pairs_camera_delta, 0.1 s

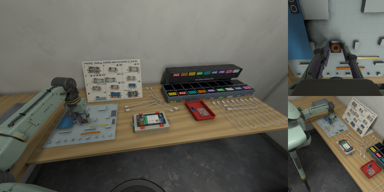R -361 143 613, 0 79 62, 99 -8 9, 38. Base. Camera 521, 0 -79 -62

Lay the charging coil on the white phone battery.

rotation rx=+0.0 ry=+0.4 rz=+0.3 grip=-12
